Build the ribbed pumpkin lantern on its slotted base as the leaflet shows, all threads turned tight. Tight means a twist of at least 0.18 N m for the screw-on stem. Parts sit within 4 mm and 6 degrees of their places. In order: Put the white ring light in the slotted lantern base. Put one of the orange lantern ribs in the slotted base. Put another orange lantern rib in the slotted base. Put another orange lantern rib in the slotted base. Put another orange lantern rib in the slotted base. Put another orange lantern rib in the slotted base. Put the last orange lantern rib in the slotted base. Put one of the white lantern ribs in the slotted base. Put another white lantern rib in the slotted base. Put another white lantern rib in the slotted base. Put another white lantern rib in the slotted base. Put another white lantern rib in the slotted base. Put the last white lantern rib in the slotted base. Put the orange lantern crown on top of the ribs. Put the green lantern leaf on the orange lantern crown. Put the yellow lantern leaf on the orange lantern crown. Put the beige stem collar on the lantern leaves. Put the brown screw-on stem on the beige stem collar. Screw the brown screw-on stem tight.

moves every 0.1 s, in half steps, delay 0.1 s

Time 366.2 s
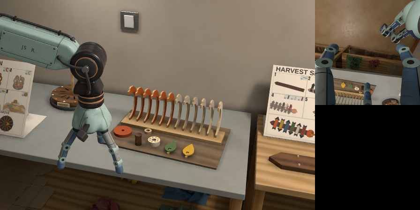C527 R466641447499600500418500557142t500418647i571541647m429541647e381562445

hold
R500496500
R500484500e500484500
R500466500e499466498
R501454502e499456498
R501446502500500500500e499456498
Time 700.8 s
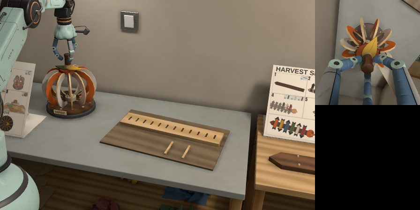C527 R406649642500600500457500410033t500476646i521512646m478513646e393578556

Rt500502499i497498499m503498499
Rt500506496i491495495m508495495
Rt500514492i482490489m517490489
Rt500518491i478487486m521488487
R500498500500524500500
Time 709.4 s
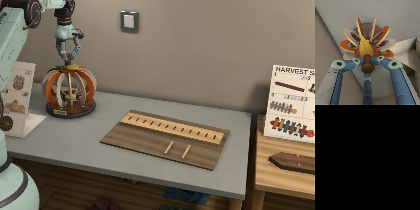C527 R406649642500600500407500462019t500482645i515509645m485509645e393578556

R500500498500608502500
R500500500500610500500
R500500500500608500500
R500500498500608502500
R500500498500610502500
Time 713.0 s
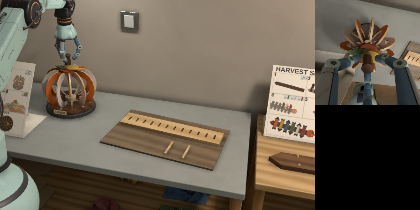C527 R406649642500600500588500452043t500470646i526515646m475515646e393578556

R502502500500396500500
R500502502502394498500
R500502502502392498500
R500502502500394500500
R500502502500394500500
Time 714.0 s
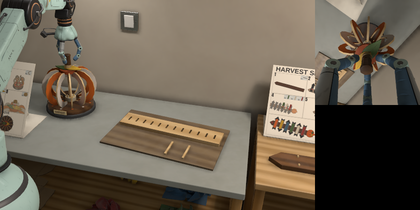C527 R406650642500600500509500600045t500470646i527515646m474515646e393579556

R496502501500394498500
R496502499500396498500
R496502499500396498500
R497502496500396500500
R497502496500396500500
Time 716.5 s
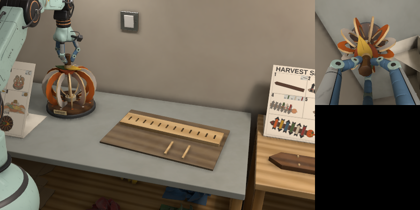C527 R405651641500600500407500464019t500478647i513508644m487509644e393577555

R497498505500612502500m515488489
R499498504500612502500
R499498506500610502500
R501498506500612502500
R501498506500612502500
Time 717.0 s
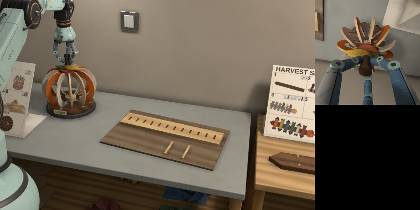C527 R405652642500600500421500561019t500478647i513508644m488509644e393579556

R503498506500610502500
R503498504500612502500
R505498503500612500500
R504498501502614500500t500522489m514487489
R506498501502614500500
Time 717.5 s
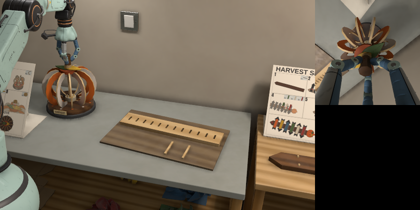C527 R406652643500600499512501599019t500478647i513508644m488509644e393581558

R506498499502610502500
R506498499502610502500
R506498497500612500500
R503498495500612500500
R503498495502606500500i483489489m513485490
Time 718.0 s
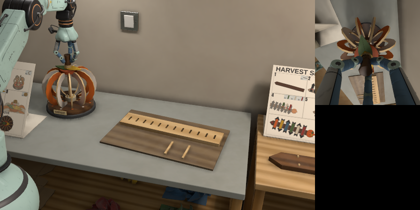C527 R407652642500600499592500539019t500478647i514508645m488510644e394580557

R503498495502586500500
R504498497500566500500
R502498498500556500500m511485490
R502498498500554500500
R502498498500554500500
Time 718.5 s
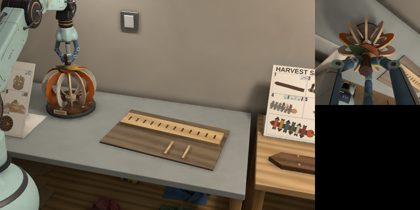C527 R407652641500600500596500471020t500478647i515507645m489510644e394578556

R502498498500550500500i481491489m510484491
R502498498500532500500
R502500500500512500500i479492488m509484491
hold
Ri478493488m508484492
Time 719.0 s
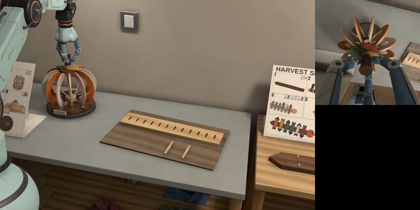C527 R407652641500600500584501445020t500478647i516506645m490509643e394577555

R504500499500506498500
R504500499500524498500
R502500500500542500500
R502500498500552500500t501523488m507483492
R502500498500552500500
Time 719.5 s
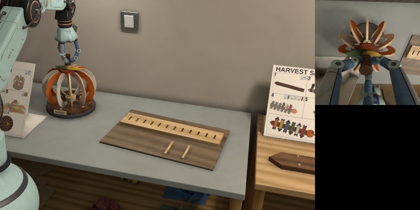C527 R407652641500600500571500429020t500478647i516507645m490509644e394577555

R504500497500534500500
R502500498
Rt501523488i478495488m506482492
hold
Rt501518492i484494492m507488494
Rt500506498i494498498m502495499
Rt500499500i501500500m499500500
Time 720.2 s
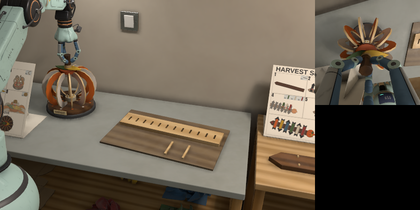C527 R407651641500600500555500417020t500478647i515507645m490510644e394577555

Rt500497500i503502500m497501500
Rt500496500i504503500m495502500
Rt500487499i514510500m482508501
Rt500486499i512509501m483506502
Rt500493499
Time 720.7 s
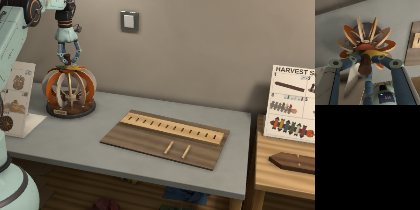C527 R407651640500600500555500417034t500470647i521510645m483513644e394577555

R500500500i504504501m494502501
Rt500503500m497501501
hold
hold
R500498500
R498492502
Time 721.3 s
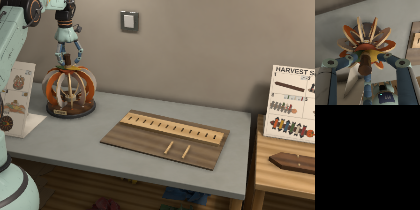C527 R407651640500600500555500417054t500465646i530518647m470518646e394577555

R497484505
R495476505
R497468505
R499458504
R500454500
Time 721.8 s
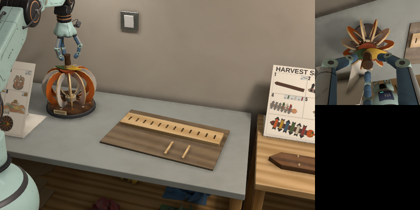C527 R406645642500600500555500417054t500465646i530518647m470518646e393577555

R500462498
R500474500
R500488500
R500498500
hold
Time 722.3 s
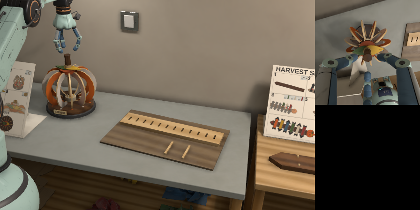C527 R406638641500600500555500417054t500465646i530518647m470518646e393577555

hold
R502512498500492500500t500502500i496498499m503498499
R503526495500484500500t500513496i483490494m517490494
R505536493500482500500t500503500i495497499m504497499
R505538493500482500500t500514495i483490493m517490493
R501536496t500496502i506504503m494503503
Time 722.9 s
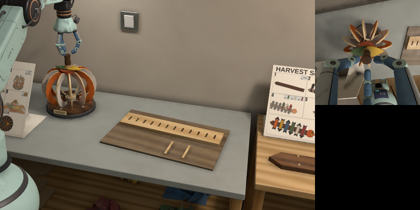C527 R407643641500600500563500422034t500473644i520512644m479512643e393576554

R500536498500496500500t500496502i507504503
R502532498t500494503i511506504
R500522500t500498501
R500512500i502501500
hold
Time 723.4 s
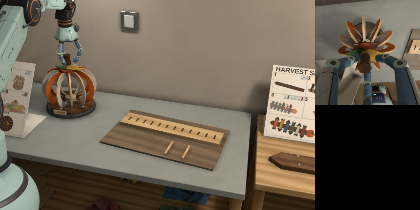C527 R407651640500600500567500425045t500468647i527515646m474515646e394576555

hold
Rt500506500i495497500m505497500
Rt500512500i490494500m510494500
Rt500512500m510494500
Rt500499499i490494500m510494500
Rt500503499i495497500m504498500
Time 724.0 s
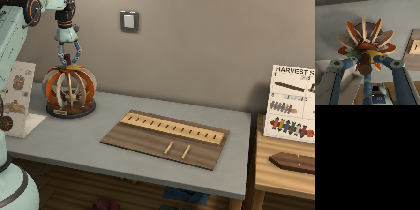C527 R407652640500600500567500425030t500475648i520511646m481511647e394576555

Rt500509497i496498497m505498497
R500500500t500517494i490494493m510494493
Rt500523490i483490488m517490488
R502500498500496500500t500523489i482488488m517490488
R504500499500478500500m516489489
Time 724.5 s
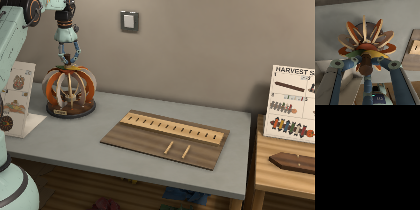C527 R406652640500600500567500425020t500477647i514510645m489508644e394577555

R504498499500458498500m515489490
R504498499500448498500i485486489
R504498499500442500500
R504498501500430500500i488484490m518492489
R503498504500414498500i489483490m519494489
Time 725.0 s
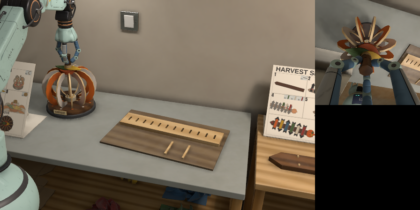C527 R407652641500600500589500454019t500477647i510512644m487504644e394577555

R503498506500402498500i491481490m520496489
R501498508500396498500i492478490m519499489
R500500510500392498500i493475490m517501492
R496500511500392500500i493474489m513503494
R492500510500398500500m509503497
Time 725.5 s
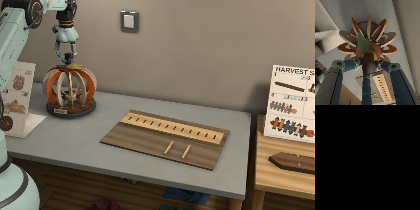C527 R408652641500600500591500541010t500483645i507514643m494501640e394579556

R490502510502408500500t500513494i489488492m507496496
R491504506500444500500
Rt500511495i489490492m508496496
R492504501500496500500t500496504i507499505m492506508
Rt500497504i507498505
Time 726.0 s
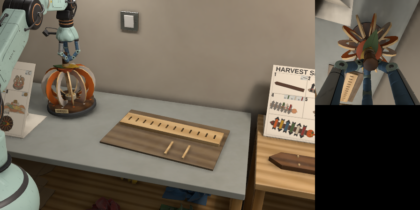C527 R408651642500600500550500587000t500490643i504508641m498500639e394580557

Rt500499503
Rt500503499i502494500m504500499
Rt500507496i497492497m511495494
Rt500499498i505496500m503500497
Rt500484501i519504504m485510502
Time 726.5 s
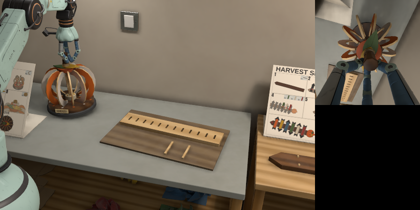C527 R407651642500600500549500587004t500488646i503509643m492503645e394579556

Rt500477502i529510504m474517503
Rt500476501i532511504m476516502
Rt500486500i534511504
Ri517505501
Ri503501500
